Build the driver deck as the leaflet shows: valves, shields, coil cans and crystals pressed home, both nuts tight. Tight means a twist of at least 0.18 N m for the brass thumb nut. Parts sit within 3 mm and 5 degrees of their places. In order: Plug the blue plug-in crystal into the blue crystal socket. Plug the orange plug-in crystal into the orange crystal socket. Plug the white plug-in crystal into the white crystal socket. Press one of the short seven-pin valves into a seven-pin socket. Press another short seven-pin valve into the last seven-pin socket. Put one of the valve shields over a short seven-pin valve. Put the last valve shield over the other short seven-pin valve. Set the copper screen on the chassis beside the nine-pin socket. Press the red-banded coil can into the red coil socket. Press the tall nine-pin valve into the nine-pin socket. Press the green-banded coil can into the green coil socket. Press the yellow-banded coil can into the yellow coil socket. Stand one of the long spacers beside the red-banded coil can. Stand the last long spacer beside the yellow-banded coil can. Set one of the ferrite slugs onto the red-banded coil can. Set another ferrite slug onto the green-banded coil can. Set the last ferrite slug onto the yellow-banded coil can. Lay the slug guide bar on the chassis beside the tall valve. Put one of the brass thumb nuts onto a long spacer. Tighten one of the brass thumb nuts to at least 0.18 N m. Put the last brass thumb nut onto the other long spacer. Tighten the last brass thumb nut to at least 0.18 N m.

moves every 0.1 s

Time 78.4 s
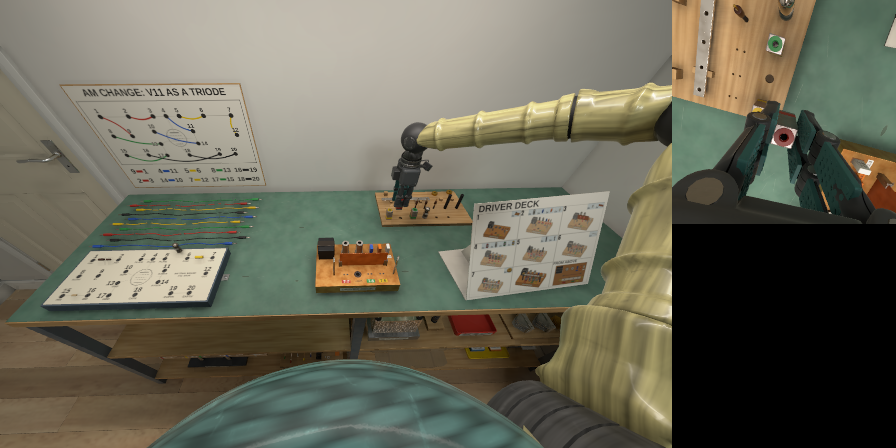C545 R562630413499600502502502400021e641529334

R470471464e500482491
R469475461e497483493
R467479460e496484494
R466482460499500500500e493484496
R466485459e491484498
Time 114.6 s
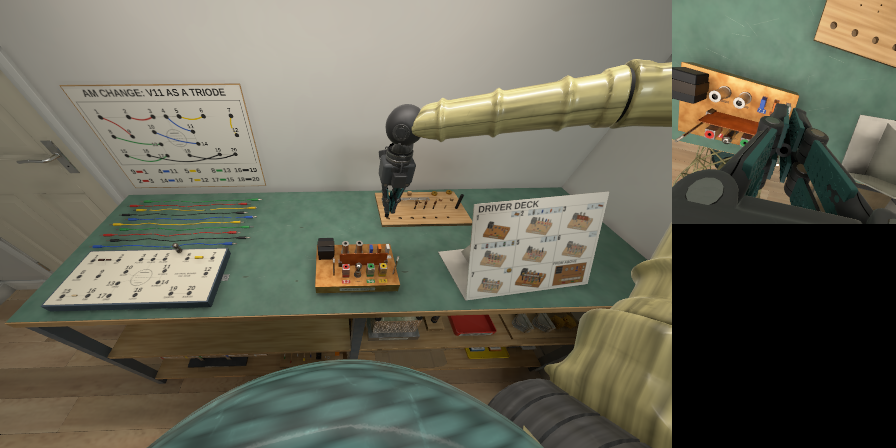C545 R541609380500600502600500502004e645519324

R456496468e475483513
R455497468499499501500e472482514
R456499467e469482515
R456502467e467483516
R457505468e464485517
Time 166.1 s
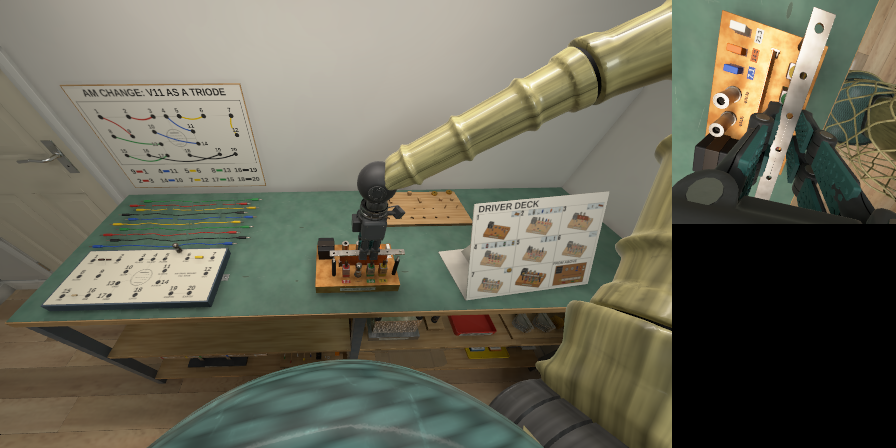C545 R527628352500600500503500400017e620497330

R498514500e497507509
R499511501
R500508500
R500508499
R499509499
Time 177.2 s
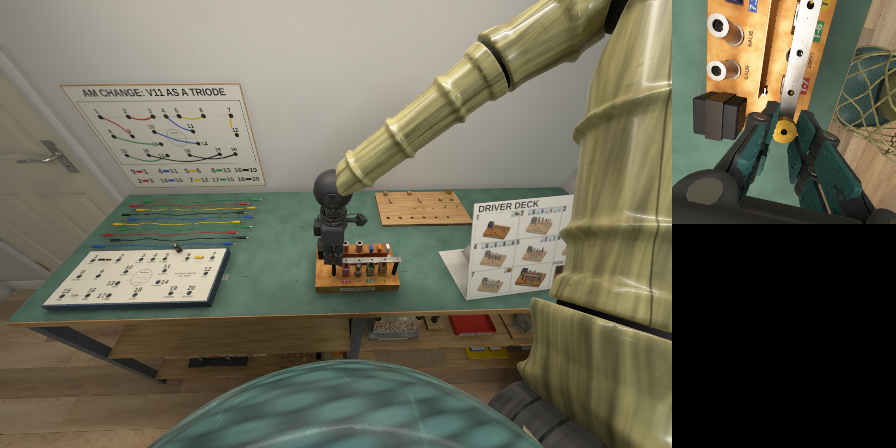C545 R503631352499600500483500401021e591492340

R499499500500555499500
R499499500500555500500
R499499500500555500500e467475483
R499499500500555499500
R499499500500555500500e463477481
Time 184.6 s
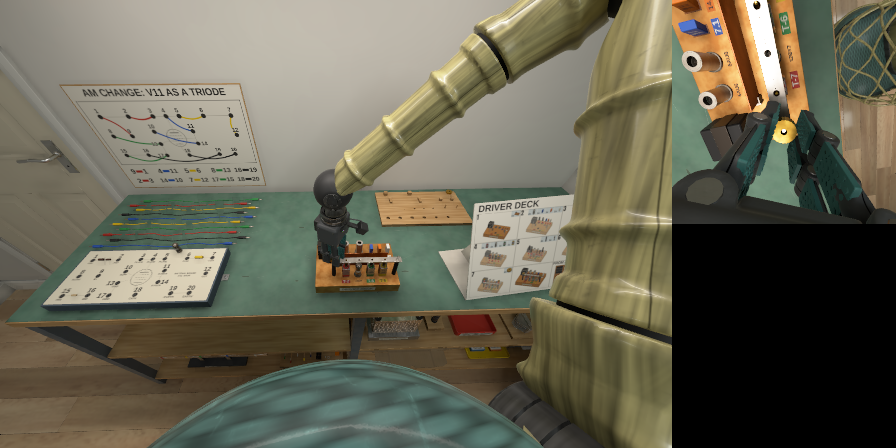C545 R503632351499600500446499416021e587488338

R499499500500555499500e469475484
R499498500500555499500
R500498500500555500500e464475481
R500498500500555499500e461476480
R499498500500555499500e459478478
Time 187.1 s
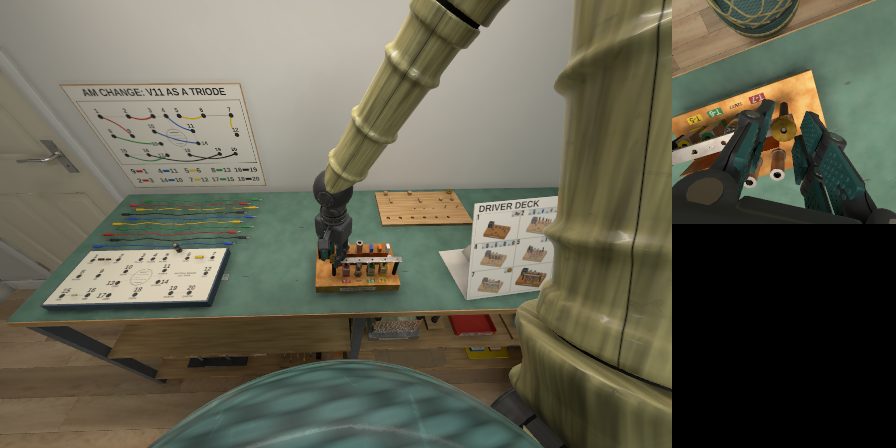C545 R503631351499600500417499556031e558471323

R500500500500445500500e542520522
R500501500500445500500
R500500500500446500500e540525521
R499500500500446500500
R499500500500446500500e534527518
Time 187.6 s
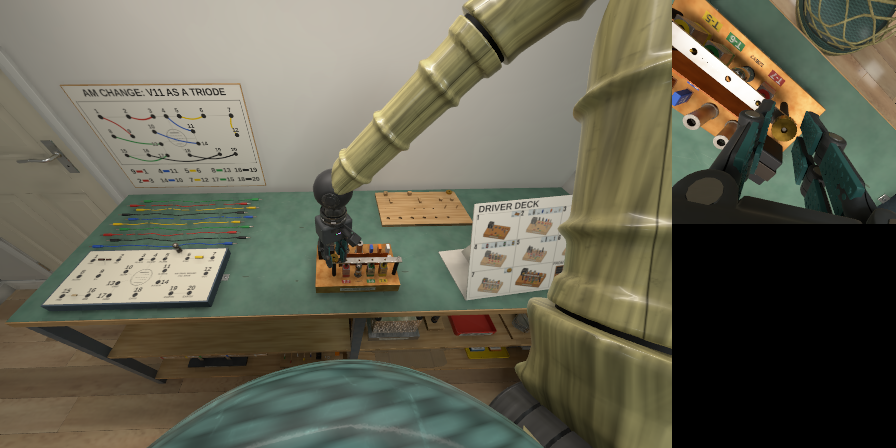C545 R503631351499600500415500447031e580483334

R499500499500445500500
R500500499499445500500e528525514
R500500500499446500500e525525513
R500501500500447500500e522524512
R499500500500447500500
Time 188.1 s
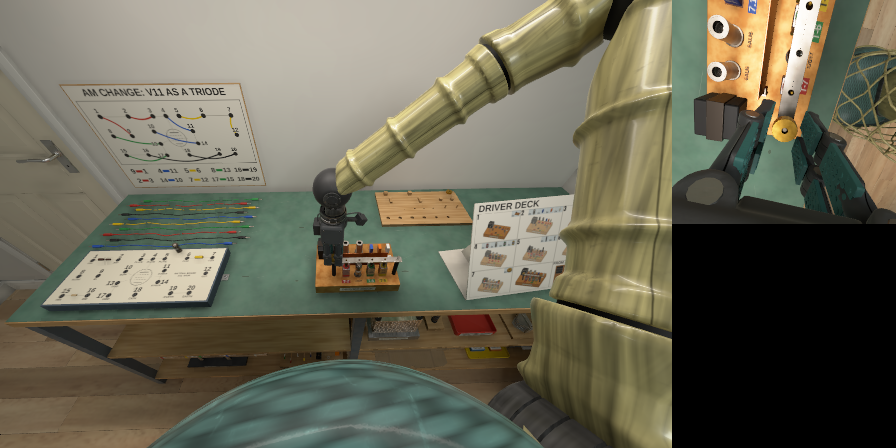C545 R503631352500600500502500400031e595497342

R499500499500447500500e516520509
R499500500500448500500
R500500500500448501500e515519507
R500500500500448501500
R500500499500448500500e512517506
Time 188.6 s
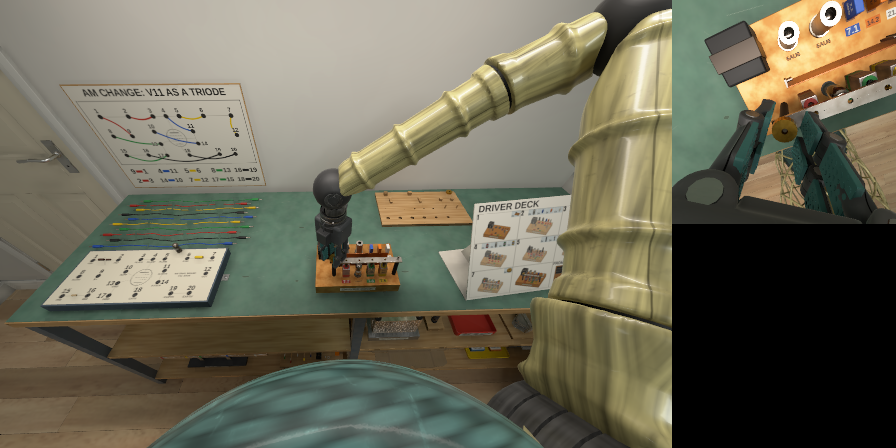C545 R503631352499600500585501448031e603507346

R499500499500448500500
R499500500500448500500e510516505
R500500500500448500500
R500500500500448500500e509515505
R500500500500448500500
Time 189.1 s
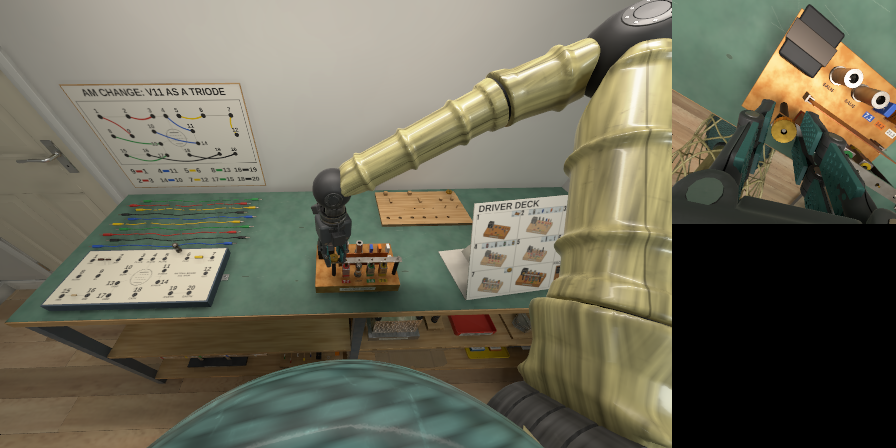C545 R503631352500600500590500543031e608515349

R499500500500454500500e507512504
R499500499500474500500
R500500499500499500469
R500500500500525500500
R499500500500544500500e494490497
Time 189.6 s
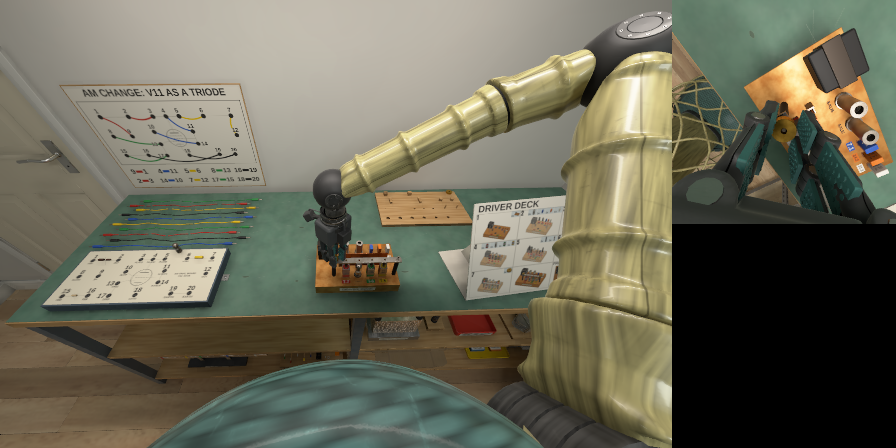C545 R503631351499600500576500565023e609517349

R499500500500552500500
R499500500500553500500e492487496
R499500500500553500500
R499500500500552500500e491485495
R499500500500552500500e490485495
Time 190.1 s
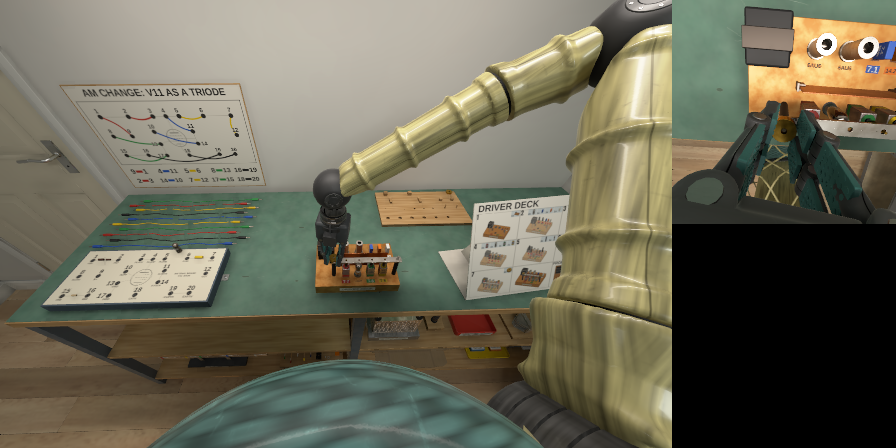C545 R503631352499600500596501472021e605509347

R499500500500552500500e489484495
R499500500500552499500e487483494
R499500500500553499500
R499499500500553499500e485481492
R499499500500552499500
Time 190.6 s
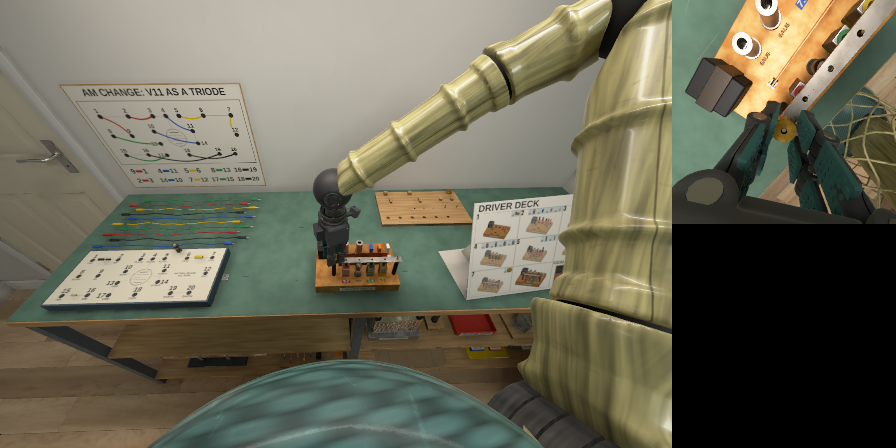C545 R503631352499600500528500404021e598500344

R499499500500553500500e482479491
R500499500500554500500
R500499500500555499500e476476488
R500499500500555499500e474477487
R500499500500555499500
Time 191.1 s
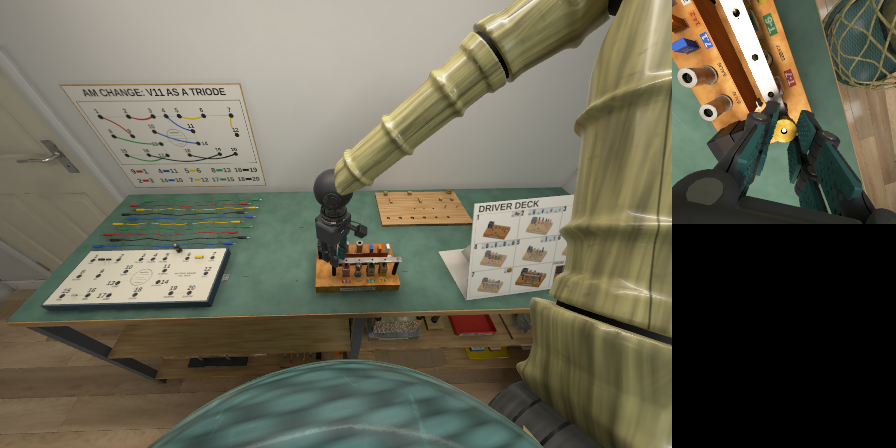C545 R503631351499600500432499426021e586488338

R500499500500555499500e467474483
R499499500500554499500e466476482
R500499500500554499500e462476481
R500499500501555499500e459476479
R500499500501555499500
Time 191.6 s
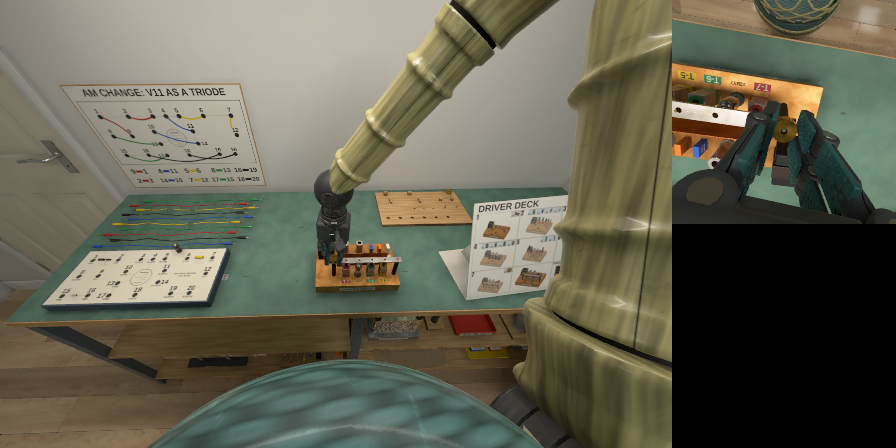C545 R503632351499600500402499521021e567475328

R500499500500555499500
R500498500500555499500e457483478
R500498499500555499500
R500498499500554499500e461489479
R500498499500554498500
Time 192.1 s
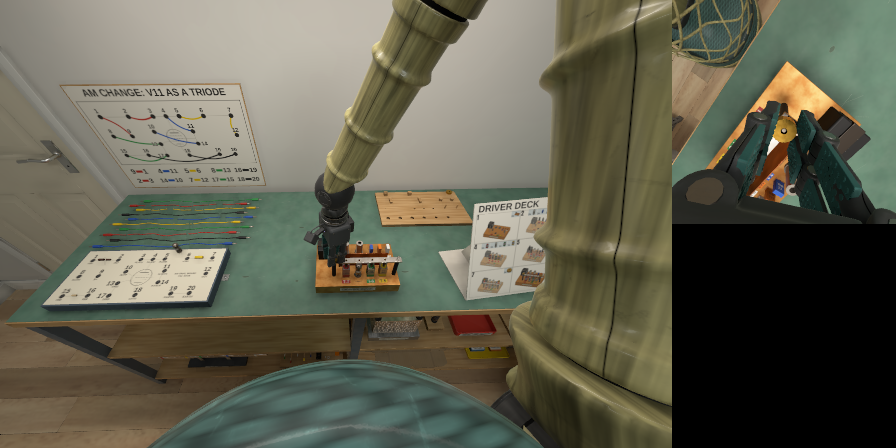C545 R503632351498600500460499592021e546467317

R500498499500554499500e465494481
R500498499500540499500
R500498500500518499500
hold
hold
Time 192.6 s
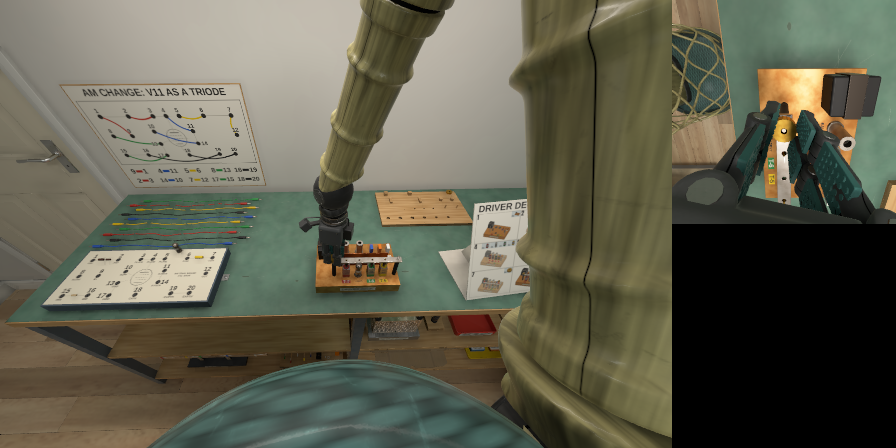C545 R503632351499600500527500596021e535465312

R500498499500476500510
R500498499500453500500e530503514
R500498500500445500500
R500500501500445500500e537509519
R499501500500445500500
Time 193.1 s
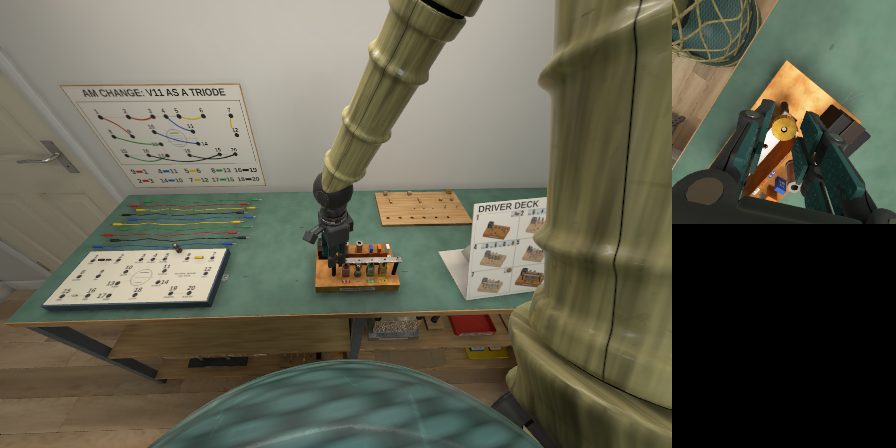C545 R503631351500600500452500588031e548467318

R500501500500445500500e541514521
R501500500500446500500
R500500500499446500500e542519522
R499500500500445500500e542523523
R499501500500446500500
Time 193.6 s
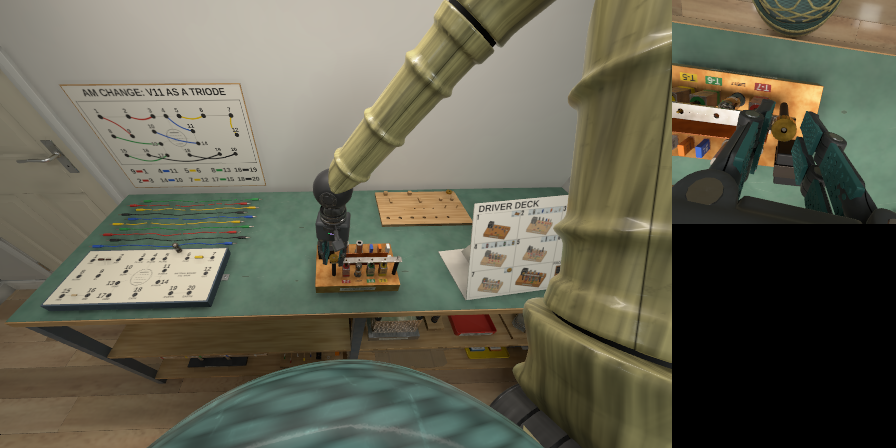C545 R503631351499600500400499502031e571477330

R500501499500446500500e537525520
R499500499500445500500
R499500500500445500500e532526516
R499500500500446500500
R500500500500446500500e526525514
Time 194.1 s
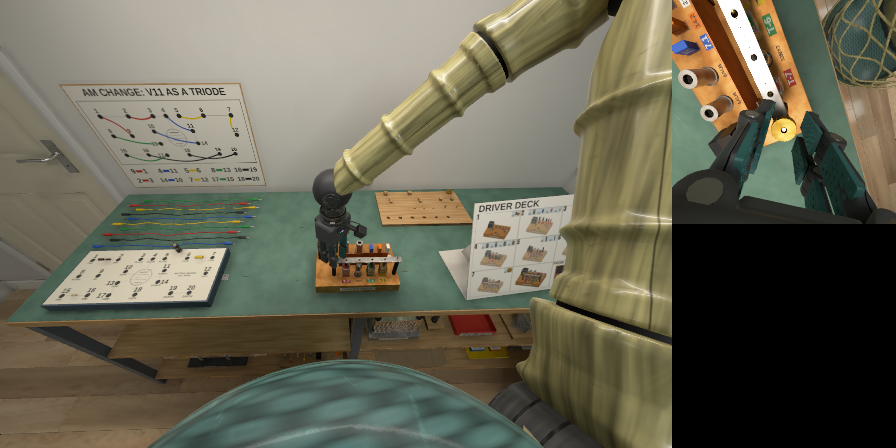C545 R503631351500600500447500415031e589490339

R500500500500445500500
R500501500499446500500e520523511
R499500499499447500500
R499500500500448500500e517520508
R499500499500448501500
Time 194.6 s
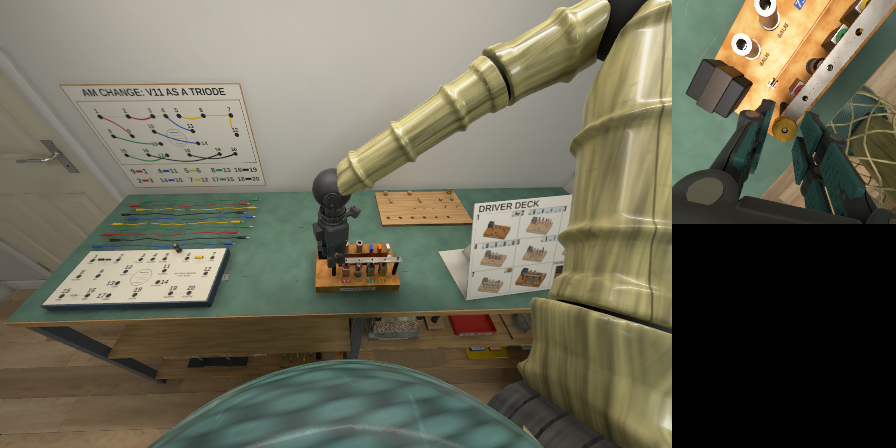C545 R503631351500600500536500407031e600502345

R500500500500448501500e514518506
R500500500500448500500e512518507
R499500500500448500500
R499500500500448500500e509515505
R500500499500448500500
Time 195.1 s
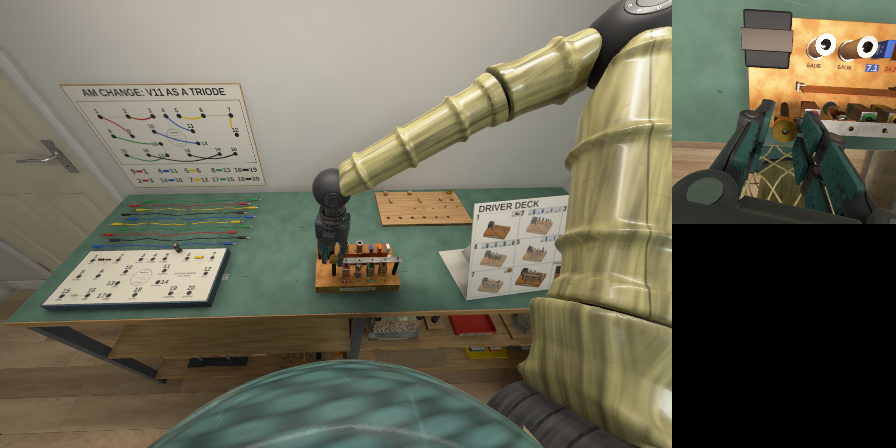C545 R503631352500600500599500489031e606512348

R500500500500448500500e509515505
R500500500500448500500
R500501500500448500500e508513504
R499500500500457500500
R499500500500478500500
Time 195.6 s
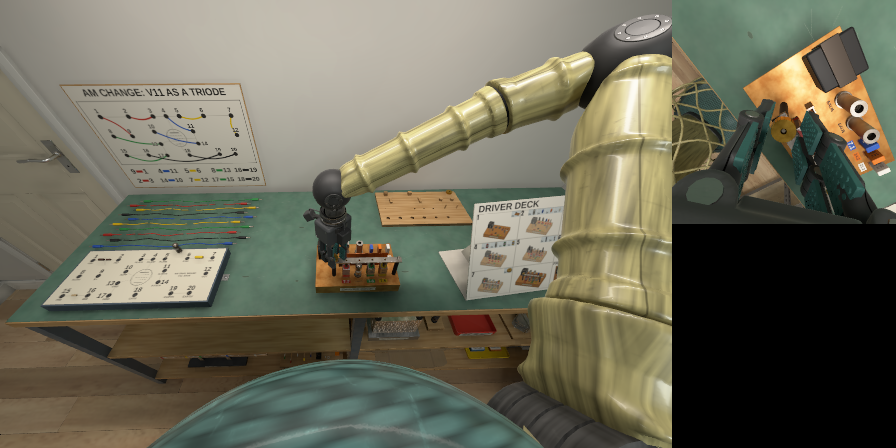C545 R503631352500600500568500573031e610519350

R499499500500504500469
R500500499500531500500e498495498
R500500499500547500500
R500500499500552500500e494488496
R499500499500553500500
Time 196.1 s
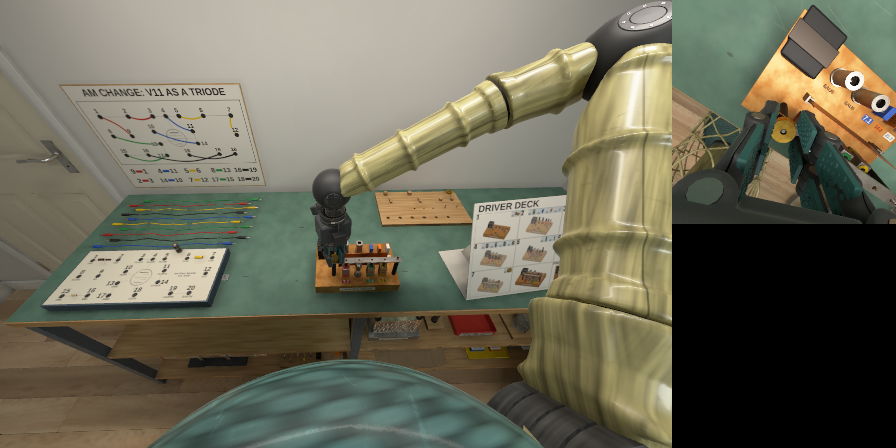C545 R503631352500600500596500527023e608515349

R499500499500553500500e492486496
R499500499500553500500
R499500499500553500500e490485495
R499500499500553500500
R499500499500553500500e488483494
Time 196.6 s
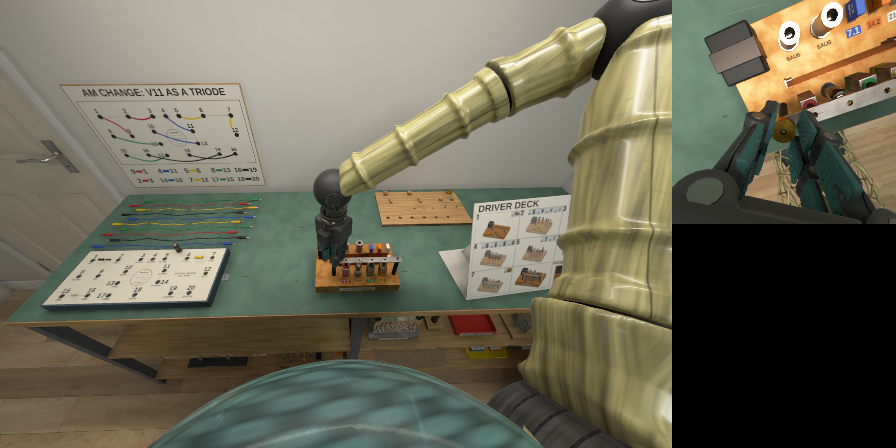C545 R503631352499600500575501434023e602506346

R498500499500552500500e487484494
R498499500500552500500e485483494
R498499500500552499500
R498499500500553499500e481479491
R498499500500555500500
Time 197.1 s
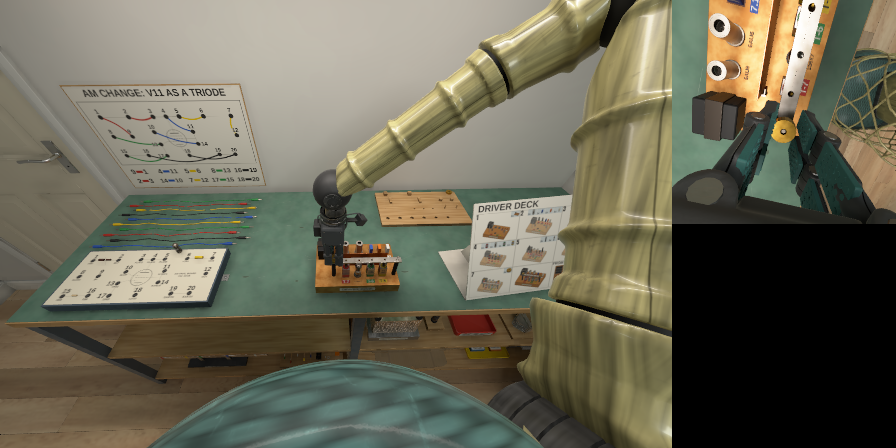C545 R503632351500600500485500401023e594496342

R499499500500555500500e479478488
R499499501501555500500e476477488
R499499501501555500500
R499499501500555500500e467473483
R499499501500555499500e465474482
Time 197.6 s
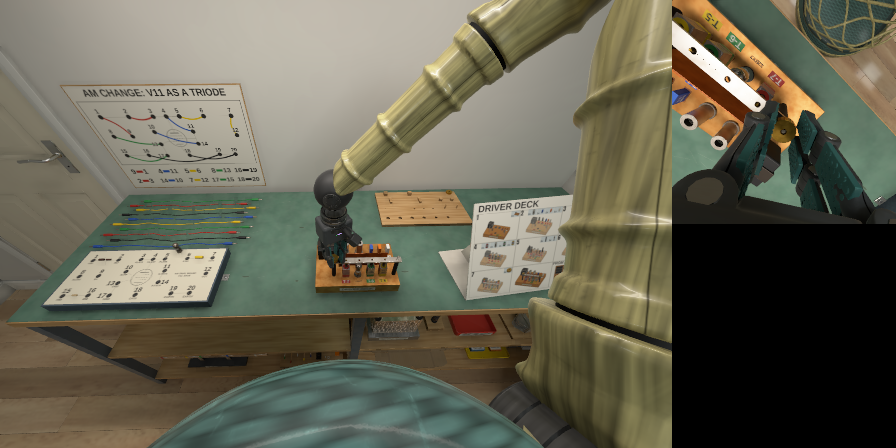C545 R503632351499600499407499464023e581484335

R499499501501555499500e462475480
R500499501501555499500
R500499501500555499500
R500499501500555499500e456479478
R500499500500555498500
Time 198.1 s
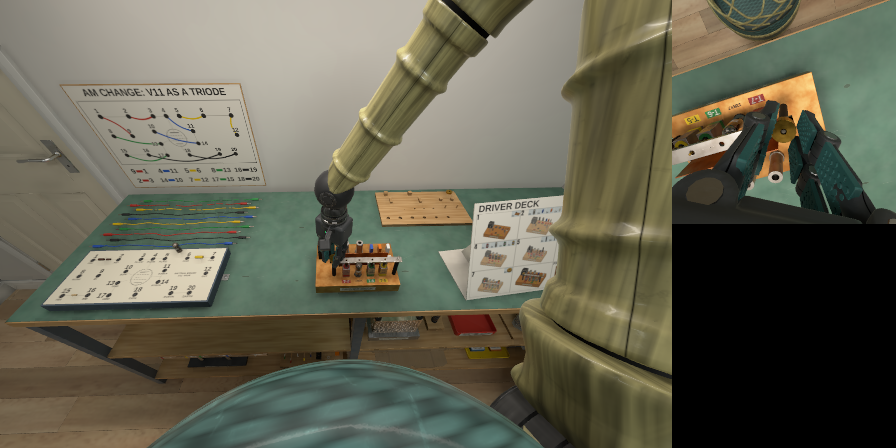C545 R503632351498600499422499563023e560472324

R500499500500555498500e457485478
R500498499500555499500
R500498499500554499500e463490480
R500498499500553499500
R500498499500536499500e476495487
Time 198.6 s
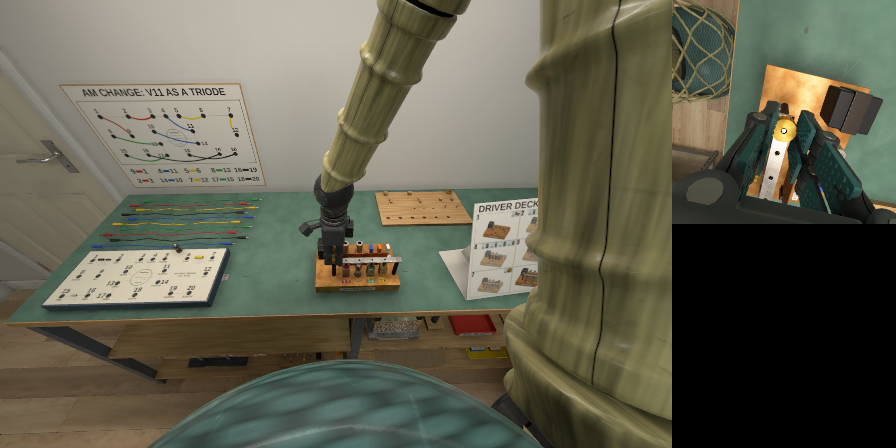C545 R503632351499600499504501600021e539466314

R500498499500514499500
hold
hold
R500498499500476500510
R500498499500453500500e530504514
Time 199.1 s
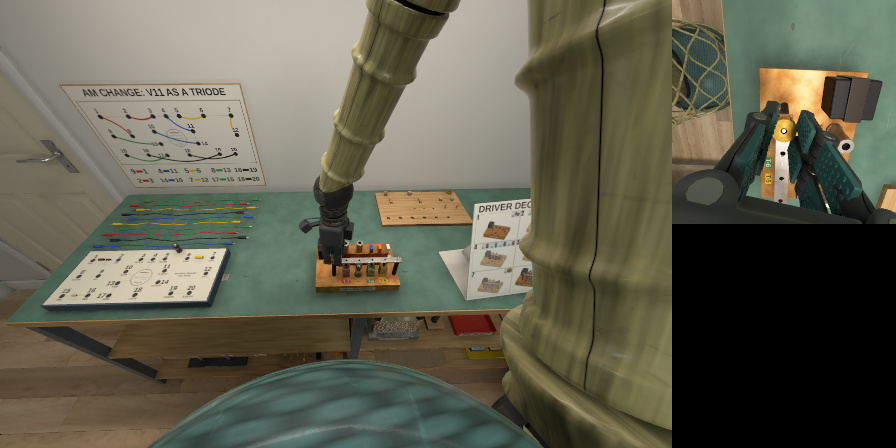C545 R503632351499600500513500599025e539466314

R500499500500445500500
R500501501500445500500e538511520
R499501500500445500500
R500500500500445500500e542515521
R500500500500445500500
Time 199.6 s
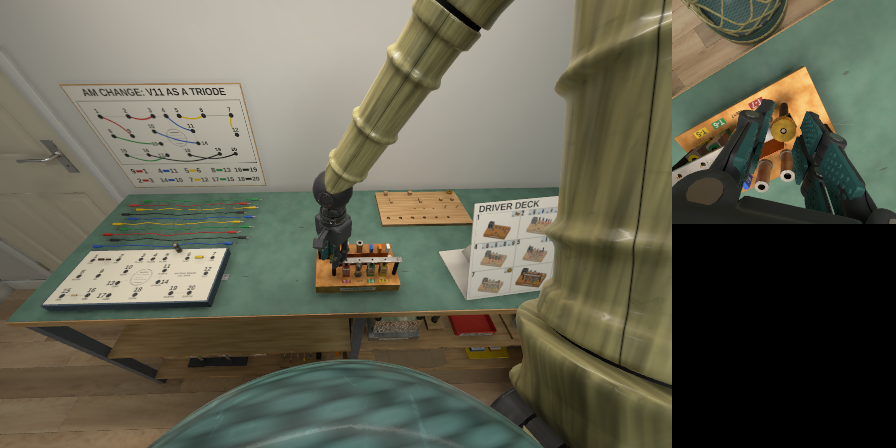C545 R503631351500600500421500561031e560471324

R500500500500446500500e543521522
R500500500500446500500
R500500500500446500500e539525520
R499500500500445500500
R500501500499445500500e533526518
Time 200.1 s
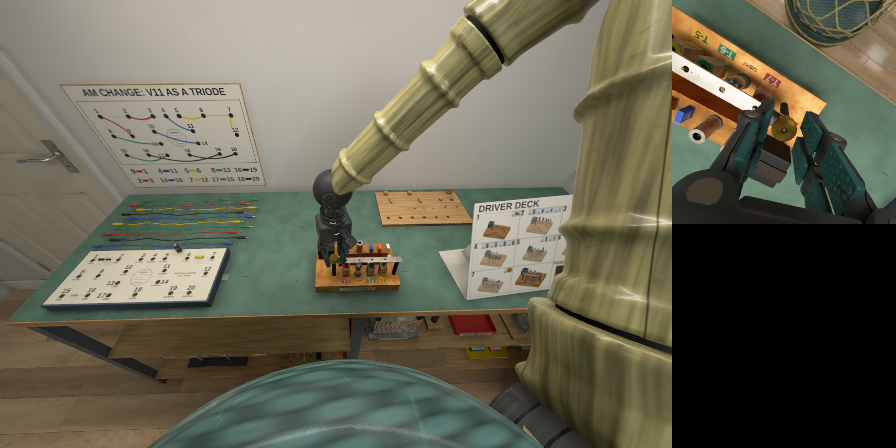C545 R503631351499600500408500462031e581484335

R500501499499446500500e531527517
R500500500500446500500
R499500500500446500500e523523512
R499500499500447500500
R499500500500448501500e519521509
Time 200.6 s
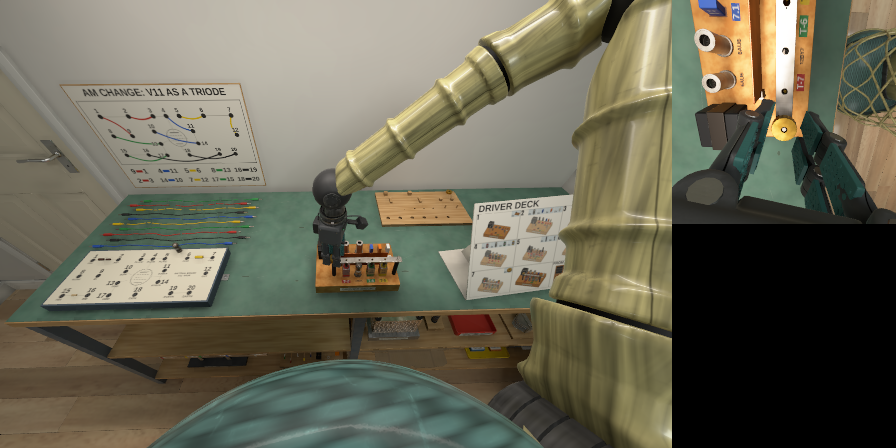C545 R503631351500600500485500401031e595497342

R499500500500448501500e518521509
R500500500500448500500
R500500500500448500500e513518507
R499500499500448500500e513519507
R500500499500448500500
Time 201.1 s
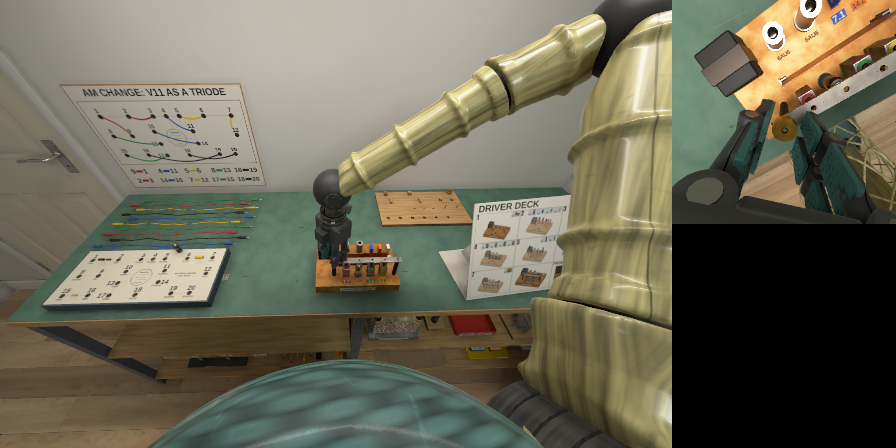C545 R503631352499600500575500433031e603507346

R500500500500448500500e510516506
R499500500500448500500
R500501500500448500500e509516505
R499500500500448500500
R500500499500448500500e508514504
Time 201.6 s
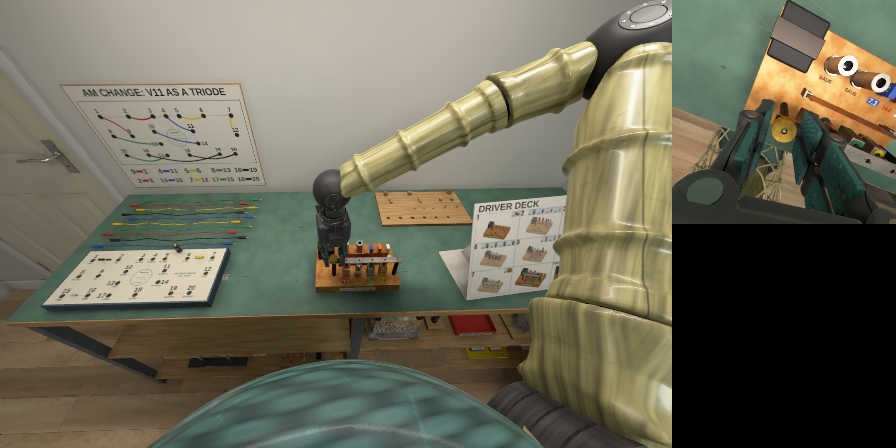C545 R503631352500600500597500526031e608515349

R499499500500448500500
R500500500499456500500e507512503
R500500500499476500500
R500500500500501500469
R499500500501528500500
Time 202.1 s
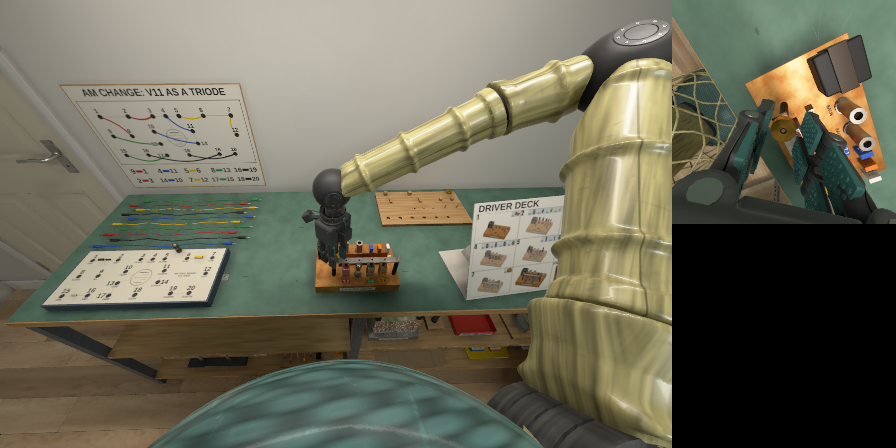C545 R503631352500600500568501574031e610519350

R499500499500546500500e495490497
R499500500500552500500
R499500500500553500500e493488497
R499499500500553500500
R499499500500553500500e492486495
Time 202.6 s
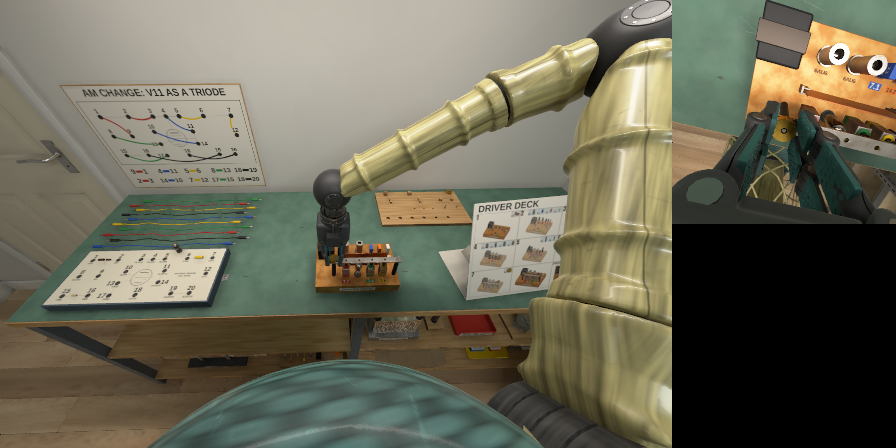C545 R503632351499600500599501489021e607513348

R499499500501552499500e491487496
R499499500500552499500
R499499500500553500500e488482494
R499499500500553500500
R499499500500552499500e486482493
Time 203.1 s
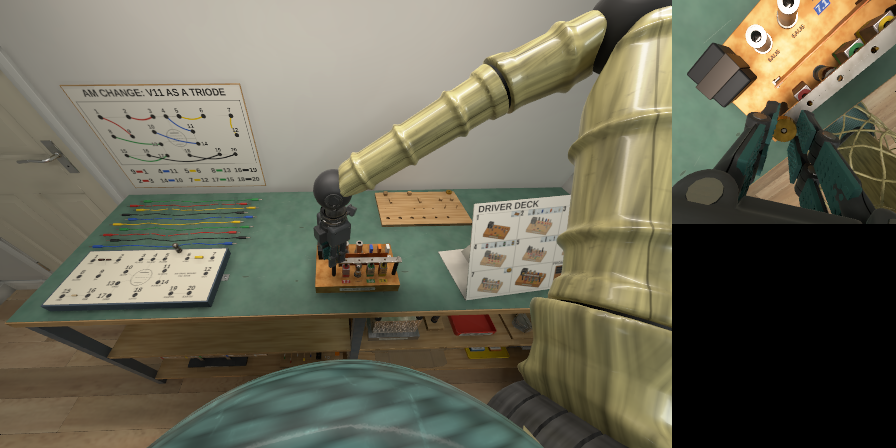C545 R503632352499600500545500410021e601504345

R499499500500552499500
R499499500500552499500e484481492
R499499500500552499500
R500499500500553500500e480478489
R500499500501554500500e478477488
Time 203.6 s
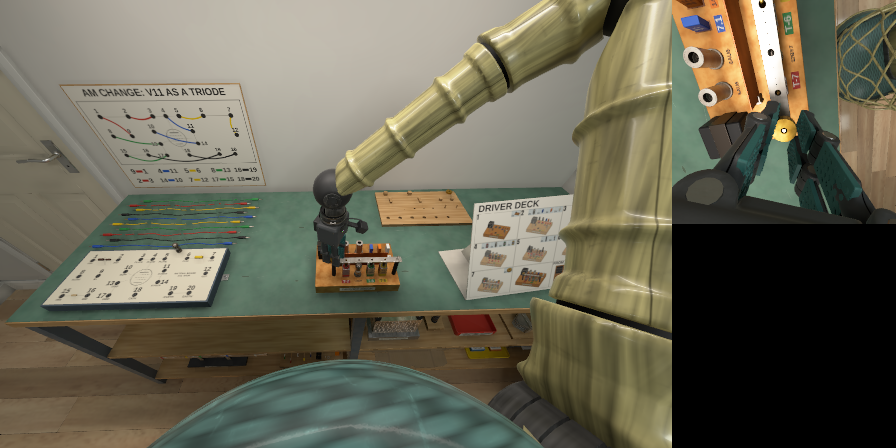C545 R503632351499600499449499414021e592493341

R500499500500555499500
R500499500500555499500e471475485
R499499500500555499500
R500499500500555499500e465474482
R500499500501547499500e468478484
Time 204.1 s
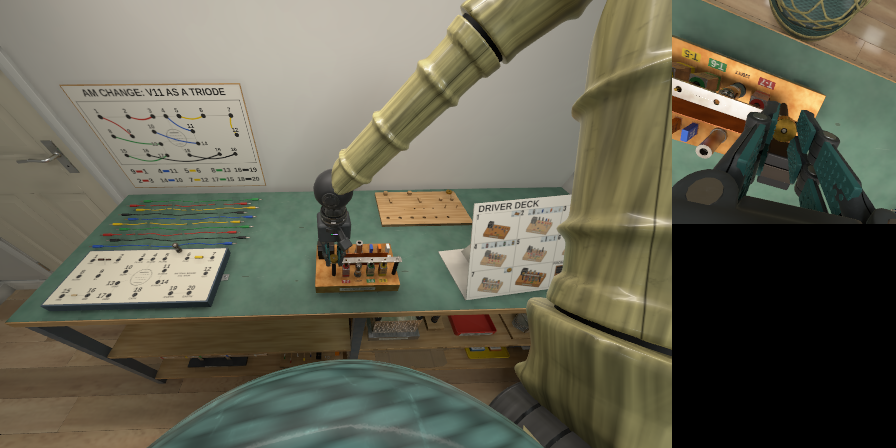C545 R503632351499600499400499501021e576480333

R500499500501535499500
R500498500500527499500
R500498500500525499500
R500498500500525499500e481490489
R500498500500525499500
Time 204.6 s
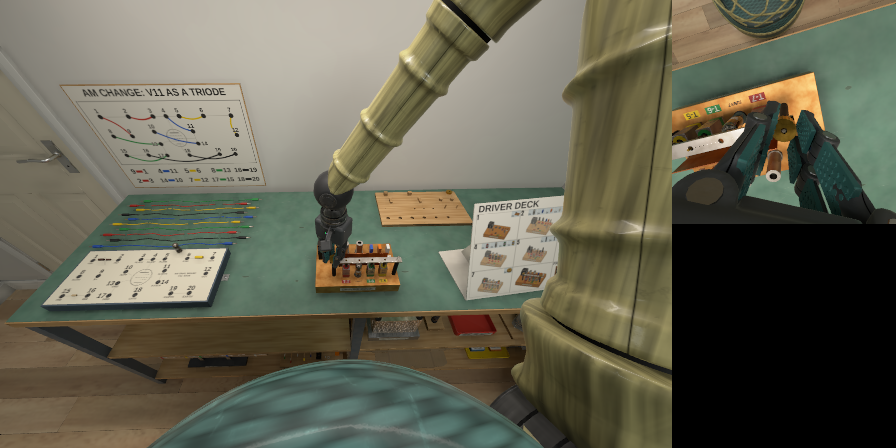C545 R503632351499600500416499555021e564473327

R500498500500525499500
R500498500500525499500e481491490
R500498500501524499500
R500498500501525500500
R500498500500525500500e484494490
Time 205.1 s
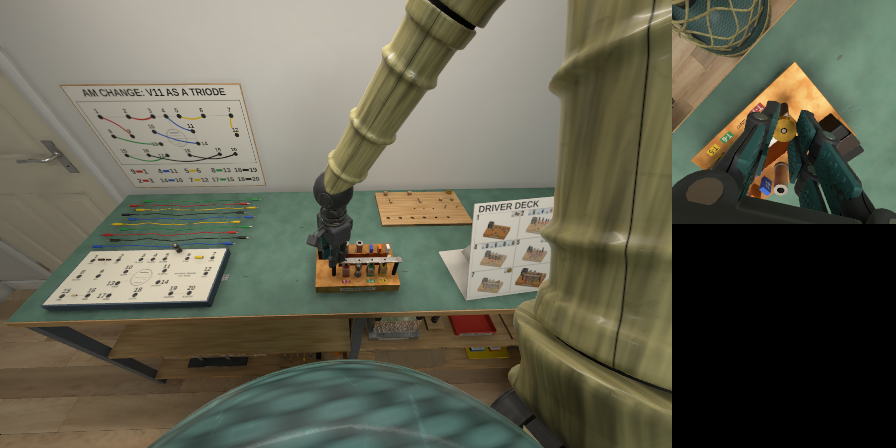C545 R503632351499600500451500587021e553469321

R500498500500525500500
R500498500500525499500e484495490
R500498500500525499500
R500498500500525500500
R500498499500526500500
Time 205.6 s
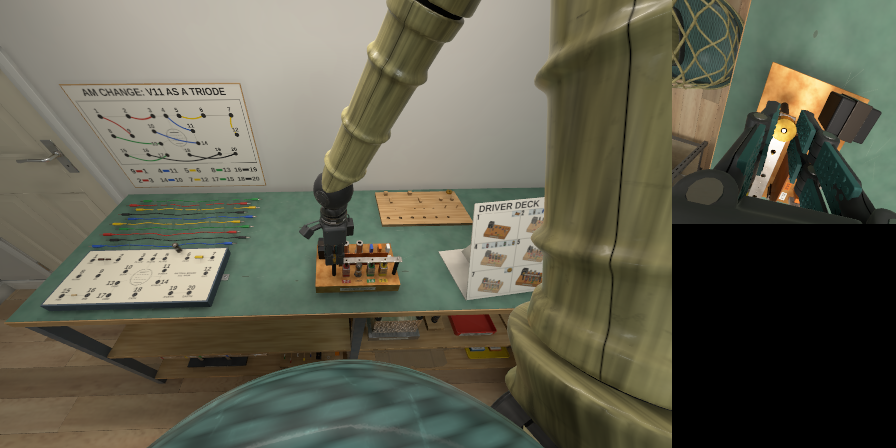C545 R503632351499600500491500600021e545467317

R500498499500521500500
R500499499500512499500
R500499499500507499500e496499498
R500500500500500500500
hold
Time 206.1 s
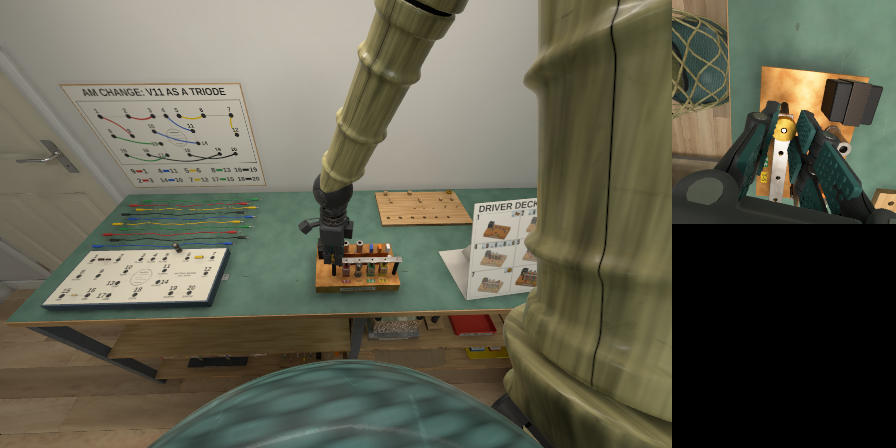C545 R503632351500600500516500599021e541466315

hold
R500500500500499500500
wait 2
R500500500500502500500
R500500500500506500500
R500500500500508500500
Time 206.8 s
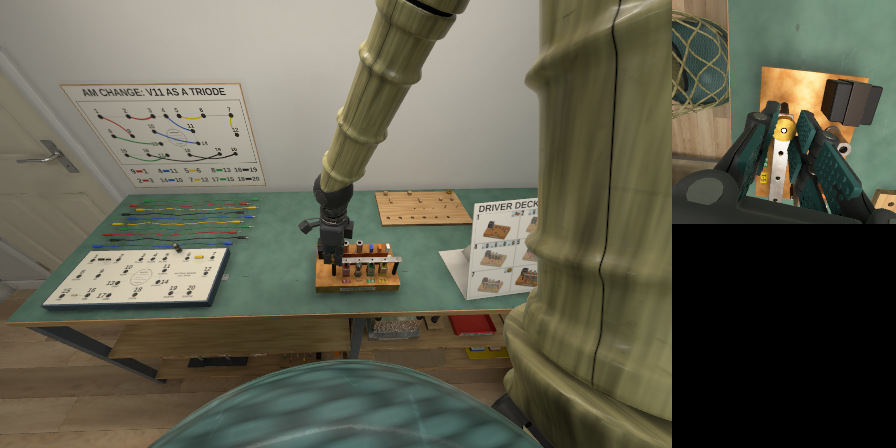C545 R503632351499600500518500598021e541466315

R500500500500509500500
R500500500500507500500
hold
hold
hold
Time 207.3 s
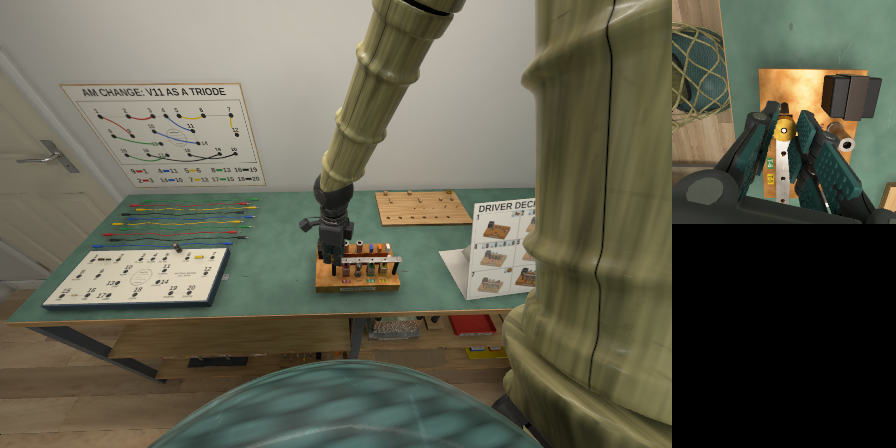C545 R503632351499600500525500597021e539466314

R500500500500501500513
hold
hold
hold
R500499500500501500506
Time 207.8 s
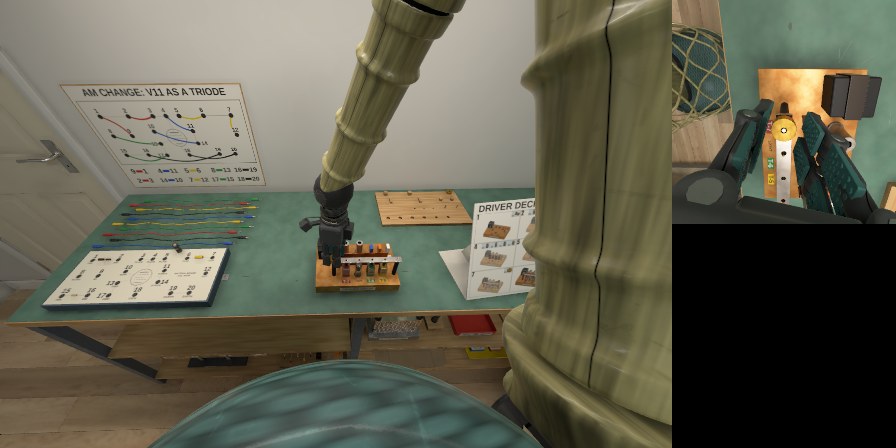C545 R503632351499600500526501597038e539466314

R502492501
R505483504500499500500
R515478513500495500500
R527477523500489500500
R535481531500485500500
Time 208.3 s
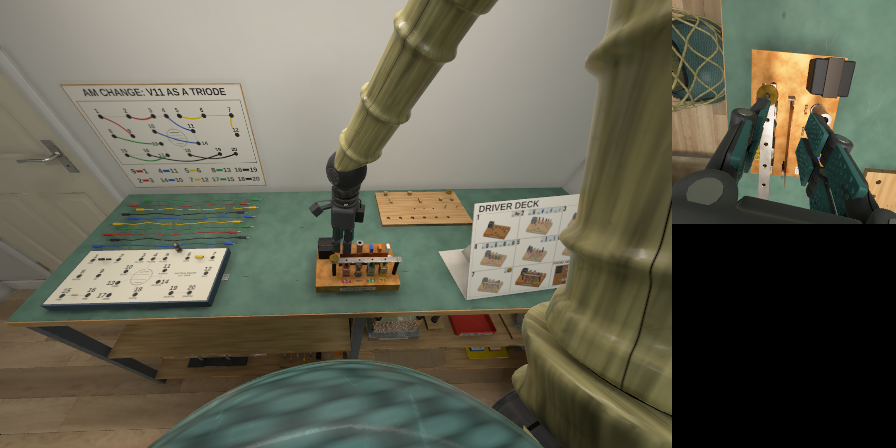C545 R510623357499600500518500598040e552463311

R540486534500484500500e553505508
R540491535500484499500e553510512
R540494536500484499500
R541497536500483499500
R541499536500483499500e545518511
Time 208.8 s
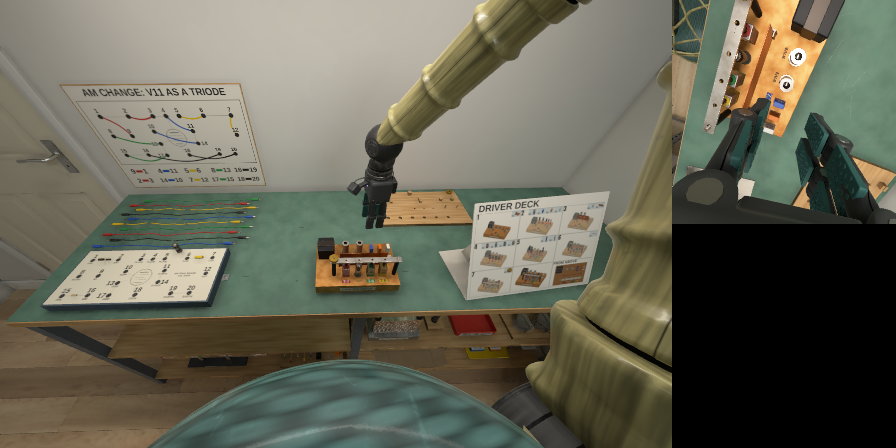C545 R534618378499600499484501599040e580468316

R540500536500483500500e545520511
R541501537501484500500e542521511
R541502537501484499500e539522510
R540503536501483499500e536524510
R540504535500483499500e534526510
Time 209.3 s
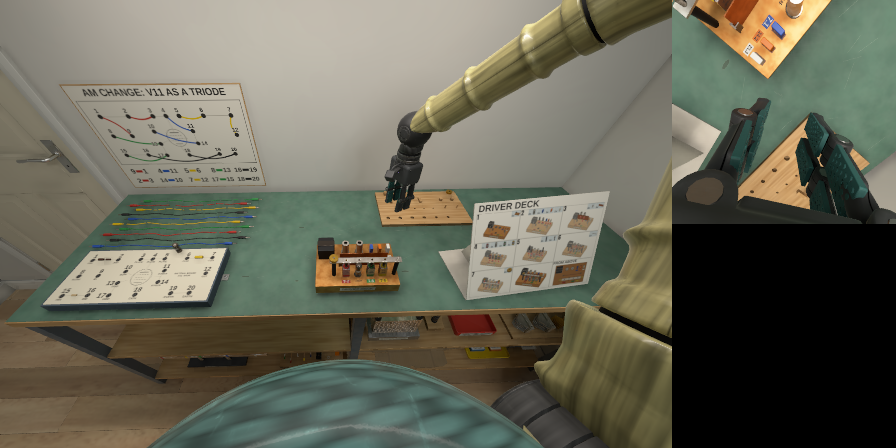C545 R557619398499600499454500589040e605481322

R540505536500484500500e532526509
R540506536501484500500e529527510
R540506536501483499500e527528510
R539507535501483499500e524529510
R539509535501484500500e521530511
